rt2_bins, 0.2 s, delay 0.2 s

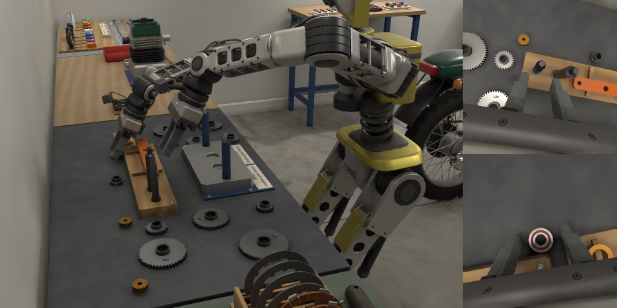R 689 -179 22, 50 1 -86, 2 -100 -1, 58. L 579 156 162, 50 1 -86, 2 -100 0, 32. Base. Camera 710 1248 648, -23 -88 -42, -97 26 -1

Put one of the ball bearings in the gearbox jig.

0 128 128 128 128 128 128 213 128 128 128 128 128 128 181 128 128 128
